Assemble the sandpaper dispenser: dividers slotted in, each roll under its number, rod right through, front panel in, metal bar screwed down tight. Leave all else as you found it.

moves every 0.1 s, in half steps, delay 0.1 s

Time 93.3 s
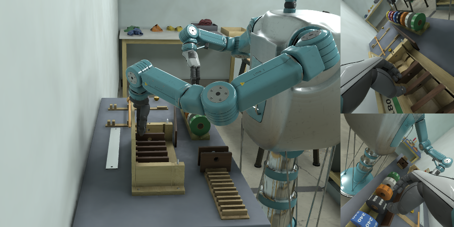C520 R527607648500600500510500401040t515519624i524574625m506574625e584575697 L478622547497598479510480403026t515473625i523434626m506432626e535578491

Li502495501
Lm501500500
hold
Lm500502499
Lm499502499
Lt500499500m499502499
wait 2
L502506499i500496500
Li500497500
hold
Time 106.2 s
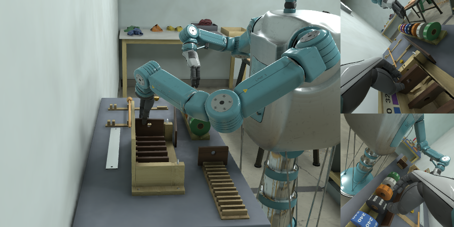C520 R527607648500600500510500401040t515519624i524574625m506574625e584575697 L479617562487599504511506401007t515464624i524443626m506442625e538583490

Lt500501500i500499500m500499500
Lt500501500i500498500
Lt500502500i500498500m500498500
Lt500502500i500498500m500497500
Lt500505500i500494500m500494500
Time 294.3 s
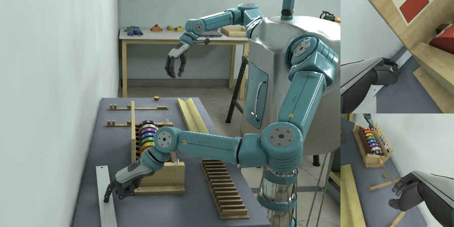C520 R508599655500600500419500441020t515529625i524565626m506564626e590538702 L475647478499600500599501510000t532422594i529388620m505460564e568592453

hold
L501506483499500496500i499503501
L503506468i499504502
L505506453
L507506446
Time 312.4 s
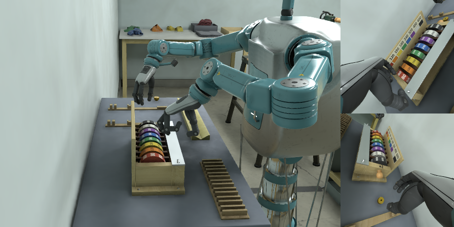C520 R475622616501600500443501418041t515519625i524575626m506575626e543578680 L509609501501600496597498478030t516485607i516422608m506456574e574558437

R491588490499498502500 L512494390504526499500
R500568500 L512494390502528499500
R501546502 L512494388502528501500
R501522502 L512494388502528501500
L510494391502528499500
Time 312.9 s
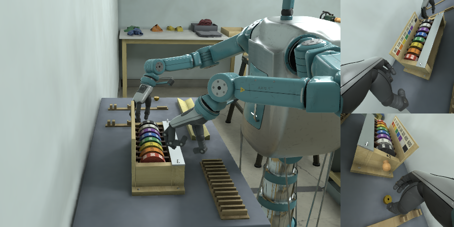C520 R474638615500600500444500417041t515519625i524575626m506575626e544585677 L512608472500600499589500455030t516485607i516422608m506456574e599551432

R500500500 L511494399502528499500
L511496407500526500500
L509498429500520500500
L505498453500514500500
L502498479
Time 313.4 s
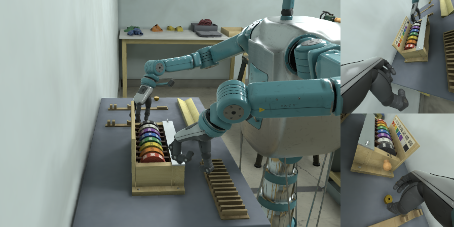C520 R474638614500600500444500417041t515519625i524575626m506575626e544585677 L515607451500600500579500438030t516485607i516422608m506456574e603550432

L502500493
hold
hold
hold
R500512500
R500522500
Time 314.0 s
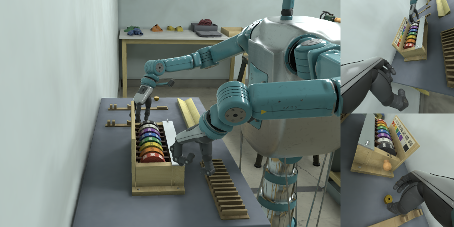C520 R474638615500600500444500417041t515519625i524575626m506575626e544585677 L515607450500600499578500437030t516485607i516422608m506456574e603550432

R500528500
R500526500
R499522498
R500518500
hold
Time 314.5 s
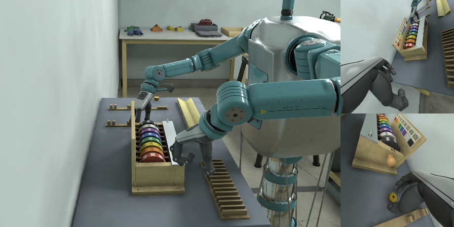C520 R474645614500600500444500417041t515519625i524575626m506575626e544587676 L515607450500600499578500437030t516485607i516422608m506456574e603550432

R500504500
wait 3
Rt500506500i500492500m500494500
hold
Rt500506500i500492499m500494500
Rt500505500i500492499m500494500
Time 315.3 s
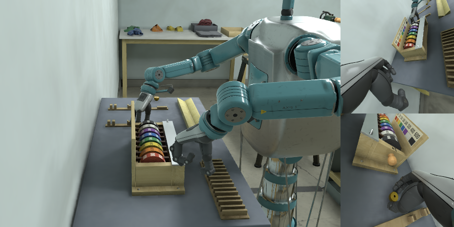C520 R474645614500600500444500417030t515524625i524568626m506570626e544588676 L515607450500600499578500437030t516485607i516422608m506456574e603550432

Rt500505500i500493500m500494500
Rt500504500i500495500m500494500
Rt500499500i500501500m500494500
Rm500494499
Rt500506499i499495499m500499499
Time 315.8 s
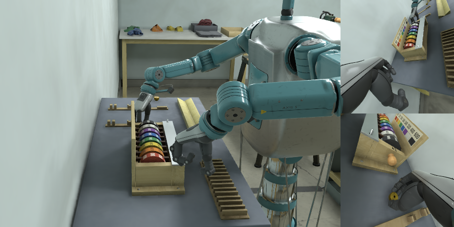C520 R474645614500600500444500417022t515526625i524563626m506563626e544588676 L515607450500600499578500437030t516485607i516422608m506456574e603550432

Rt501512497i499493498m500498498
Rt500509498i499494499m500500499
Rt501508498m500498499
Rt501508498m500497499
Rt501509498i499494498
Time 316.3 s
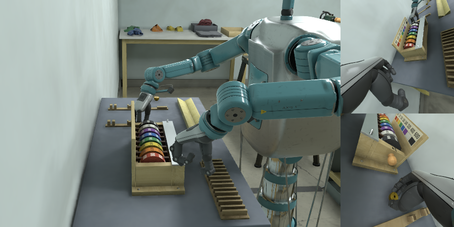C520 R474645614500600500444500417020t515527624i524562626m506563625e544588676 L515607450500600499578500437030t516485607i516422608m506456574e603550432

hold
R500496500m500496498
R500480500t501510498
R500456500
R500428500
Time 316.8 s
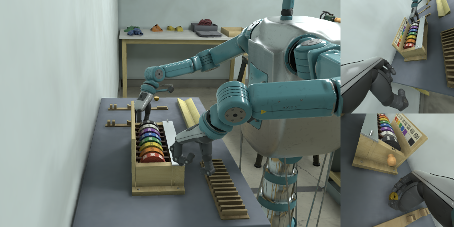C520 R474642614500600500444500417020t515527624i524562626m507563625e544586677 L515607450500600499578500437030t516485607i516422608m506456574e603550432

R500406500t501511497i499494498
R500394500t502512497i499493498e485454515
R503394497501496498500
R511412488501484498500m499496499
R521436477500472500500
